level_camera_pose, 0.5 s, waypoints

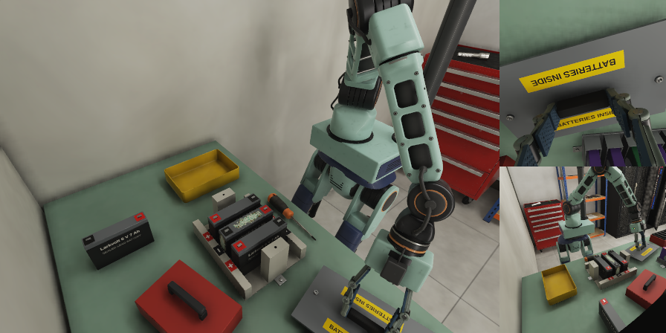R 238 586 259, -24 93 -29, 78 1 -62, 69. Base. Camera 636, 0 61 80, 100 0 0
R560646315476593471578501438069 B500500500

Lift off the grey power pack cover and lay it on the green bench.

R560649315476593471578501438060
